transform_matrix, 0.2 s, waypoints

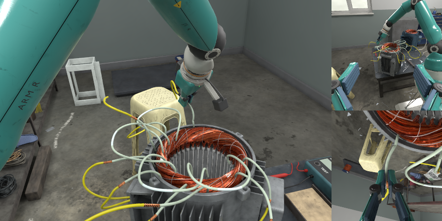R 414 -589 402, 55 1 -83, -38 90 -23, 4. L 464 70 673, -22 -96 -16, -97 23 -4, 96. Camera -175 -411 739, 84 -17 -52, -23 -97 -4
right matrix: -0.744 -0.375 0.552 0.414 -0.443 0.897 0.013 -0.589 -0.500 -0.235 -0.834 0.402; gripper: 0.004
left matrix: -0.075 -0.972 -0.223 0.464 -0.142 0.231 -0.962 0.070 0.987 -0.040 -0.155 0.673; gripper: 0.096

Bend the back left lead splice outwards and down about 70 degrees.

right matrix: -0.795 -0.401 0.455 0.420 -0.458 0.889 -0.017 -0.587 -0.398 -0.222 -0.890 0.396; gripper: 0.002
left matrix: -0.075 -0.972 -0.223 0.465 -0.142 0.232 -0.962 0.070 0.987 -0.040 -0.155 0.673
